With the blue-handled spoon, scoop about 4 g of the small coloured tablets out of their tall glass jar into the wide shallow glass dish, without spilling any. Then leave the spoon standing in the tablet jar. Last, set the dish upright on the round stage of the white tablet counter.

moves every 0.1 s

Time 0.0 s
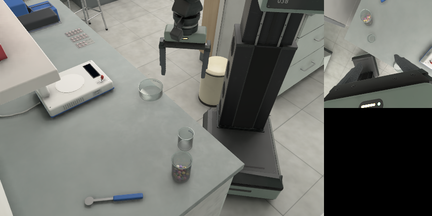C546 R511630413500600500401500513110e530563429

R500500500500500500460
R497500498500498501460
R493500494501494502460
R488500489501490504460
R483499486502486506473
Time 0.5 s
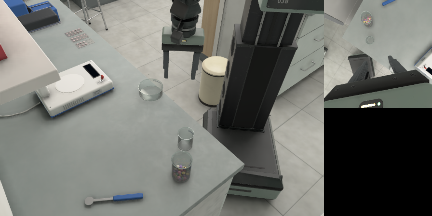C546 R507630410496600501400496502070e529563426

R481499484502484507500
R481498482502484507500
R481498481503484506500
R481498482503484506500
R481497482503484507500
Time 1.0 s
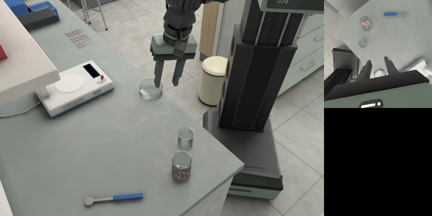C546 R496629400483599503406485470044e526563416

R483496481503484507500
R483496480504484507500
R483496480504484506500
R484496479504484506500
R484495479504484507500
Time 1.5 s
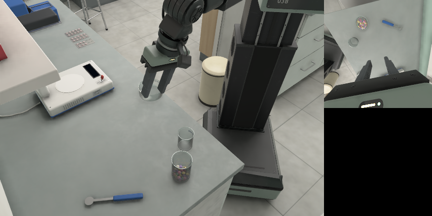C546 R488628390472596503420478444044e524563405

R485495479505484507500
R485495478505484506500
R485494478505484506500
R486493478505484506500
R488493477505485506500
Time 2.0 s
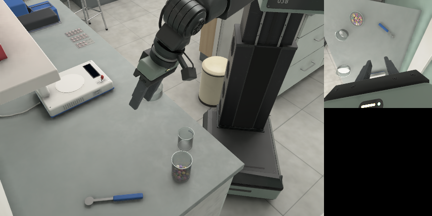C546 R479624376459591502446477419044e523563395

R487493476506485507500
R488493476506485507500
R488492476506485507500
R489491476506485506500
R490492475507485506500
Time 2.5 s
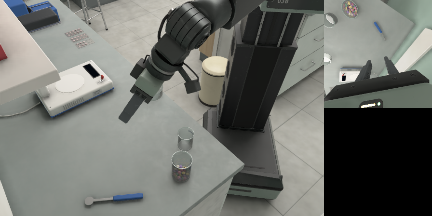C546 R473620363448585499474484405044e523563384

R490492475507485507500
R491492474507485507500
R492491474507485507500
R492490473507485507500
R494492477506488506500
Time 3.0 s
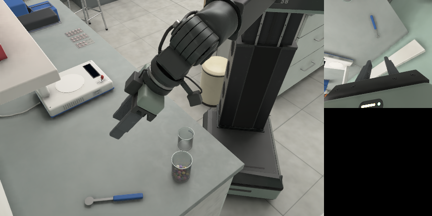C546 R468616348438579495503496400044e524563373

R495494483505491504500
R497496490503494503500
R499497496
hold
hold
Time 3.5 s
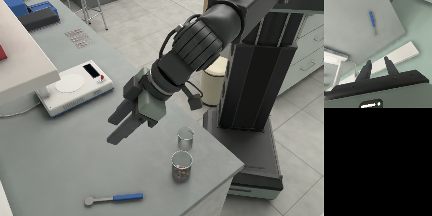C546 R467615344436577493511500401044e524563369

hold
R500501500
R500505500e499504500
R500510500e500510500
R500514500e500515500
R500518500e500518500
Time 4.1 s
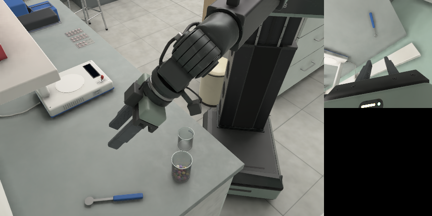C546 R467619344436577493510500401044e524567369

R500522500e499520500
R500526500e497522499
R500528500e496522499
R500527500e497522499
R500526500e498521500
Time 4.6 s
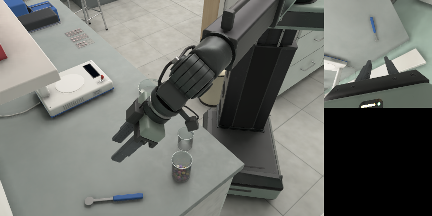C546 R467633344438578493511500401044e523579369

R500525500e499522500
R500524501e500522500
R500524500e500521500
R500524500e499521500
R500524500e499521500
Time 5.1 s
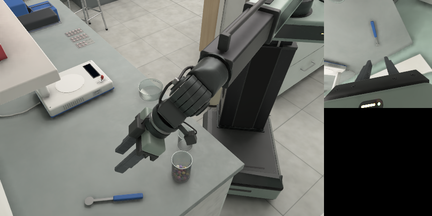C546 R467645344437578493510500401044e523592369

R500526500e498522500
R500526500e498522499
R500525500e499522500
R500524500e500521500
R500525500e499521500
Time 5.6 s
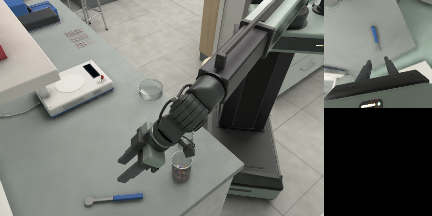C546 R467658344437578493510500401044e523604369

R500526500e499522500
R500525500e499521500
R500524500e500521500
R500525500e500522500
R500524500e500522500
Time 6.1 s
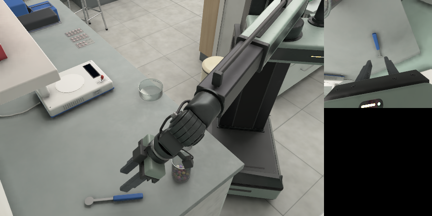C546 R467670344438578493510500401044e523617369

R500523500e501521500
R500520500e502521500
R500515500e503518501
R500510500e501511500
hold
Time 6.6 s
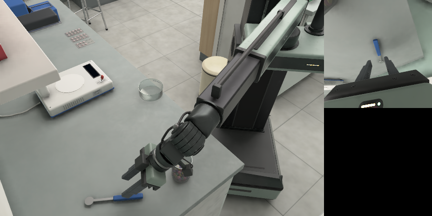C546 R467678344436577493510500401044e524627369

hold
hold
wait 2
R500504500e500504500
R500511500e500511500
R500517500e500517500
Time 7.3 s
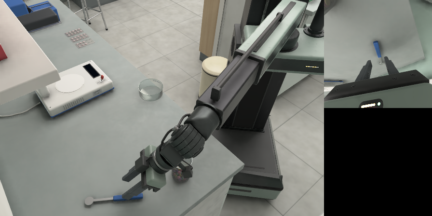C546 R467682344436577493510500401044e524629369

R500518500e500519500
R500515500e500515500
hold
hold
hold
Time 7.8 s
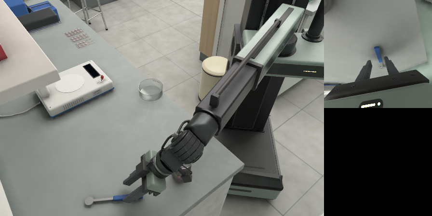C546 R467687344436577493510500401044e524635369

hold
R500501500
R500502501
R500503500
R500504500
R500504500
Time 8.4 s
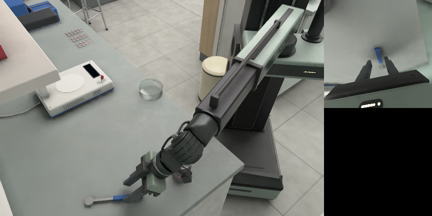C546 R467688344436577493510500401044e524636369

R500504500
R500504500
R500504500
R500503500
R500503500
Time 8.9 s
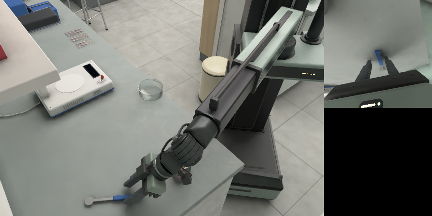C546 R467690344436577493510500401044e524639369

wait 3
R500500500500500500460
R500500500500500500460
R500500500500500500460
hold
R500500500500500500468
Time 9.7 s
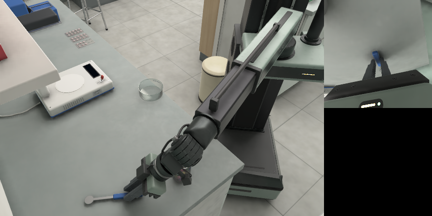C546 R467690344436577493511500401015e524639369

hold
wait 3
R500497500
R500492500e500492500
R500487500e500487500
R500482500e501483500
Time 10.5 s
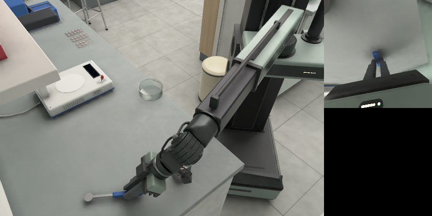C546 R467687344436577493510500401015e524636369

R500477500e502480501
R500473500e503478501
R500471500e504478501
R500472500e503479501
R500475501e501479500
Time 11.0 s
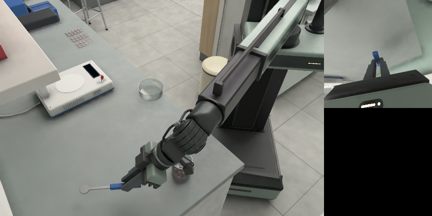C546 R467674344435575493510500401015e525624370

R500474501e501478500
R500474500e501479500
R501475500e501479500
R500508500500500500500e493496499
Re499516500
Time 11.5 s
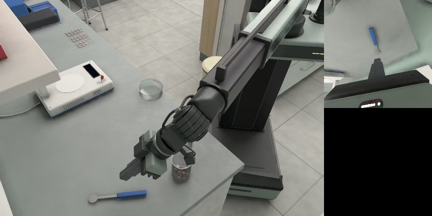C546 R467666345436577493510500401000e524614369

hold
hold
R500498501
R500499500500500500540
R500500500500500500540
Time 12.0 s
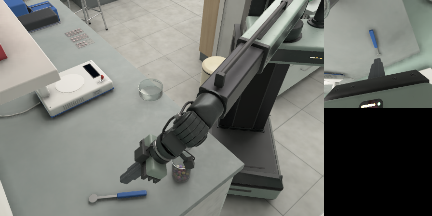C546 R467669344435575493510500401000e525618370

R500500500500500500540
R500500500500500500540
R500500500500500500526
hold
hold
hold
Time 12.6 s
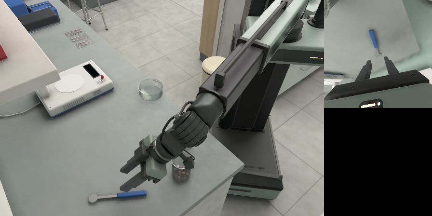C546 R467669344435575493511500401044e525618370

R500501500
R500507500e501508500
R500515500e500516500
R500523500e499520500
R500527500e497522500
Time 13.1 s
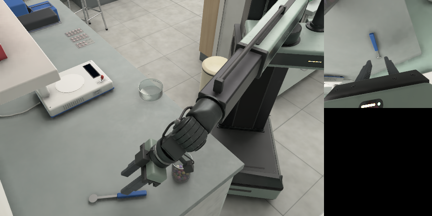C546 R467675344435576493510500401044e525624370

R500527500e497522500
R500525500e499521500
R500524500e500521500
R500520500e502521500
R500512500e503515501
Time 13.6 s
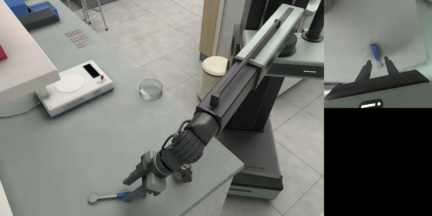C546 R467688344435576493511500401044e524637370

Re502505500
hold
hold
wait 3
R500501500
R500502500
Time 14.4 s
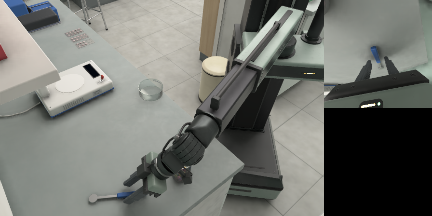C546 R467689344435576493510500401044e525638370

R500503500
R500504500
R500504500
R500504500
R500504500
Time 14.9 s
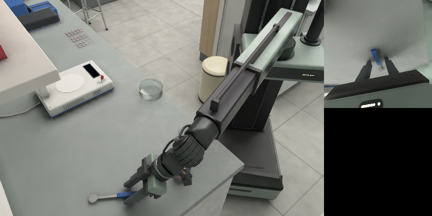C546 R467691344435575493511500401044e525640370

R500505500
R500504500
R500500500e499498500
hold
hold
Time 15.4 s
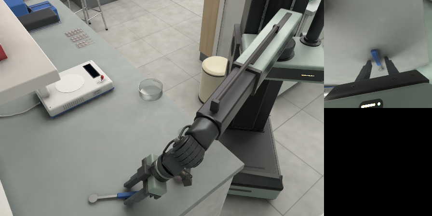C546 R467691344434575493511500401044e525640370

hold
hold
R500500500500500500460
R500500500500500500460
R500500500500500500460
R500500500500500500470
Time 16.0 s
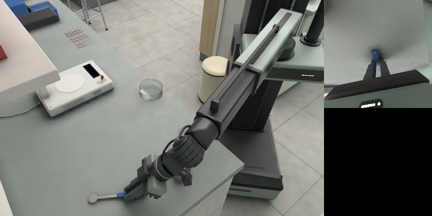C546 R467691344435575493511500401015e525641370

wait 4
R500499500
R500495500e500495500
R500489500e499489500
R500484500e499484500
R500480500e500481500
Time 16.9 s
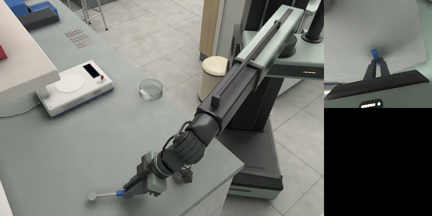C546 R467686344435575493511500401015e525636370

R500476500e502479500
R500472500e504478501
R500471500e504478501
R500474500e502478501
R500474500e501479500
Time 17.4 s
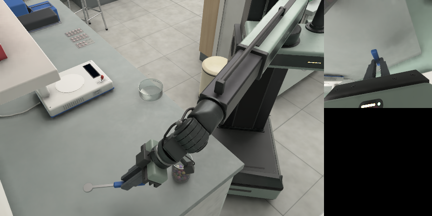C546 R467672344433574493510500401015e526624370

R500475500e501479500
R500475500e500479500
R500475500e500478500
R500474500e501479500
R500474500e501478500
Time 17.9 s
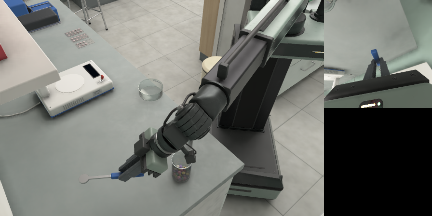C546 R467660344433574493511500401015e526611370

R500475500e500479500
R500475500e501478500
R500474500e501478500
R500474500e501478500
R500475500e501478501
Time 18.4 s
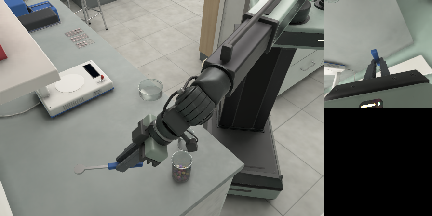C546 R467647344433574493511500401015e526599370

R500476501e500478500
R500476501e500479501
R500477500e499479500
R500482500e497479499
R500488500e498486500
